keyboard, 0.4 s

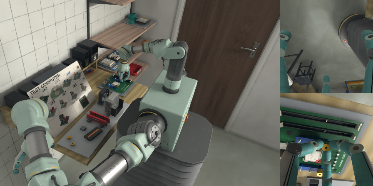R -17 962 1417, 0 100 0, 72 0 -69, 13, tips 0 -15 145, 12 8 145, -11 8 145. L -255 704 473, 0 100 0, 9 0 100, 142, tips 0 82 147, 71 -41 147, -71 -41 147. Base. Camera 1011, 7 60 79, 99 -12 0

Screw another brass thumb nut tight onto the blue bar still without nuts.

R> s1 e47 x13
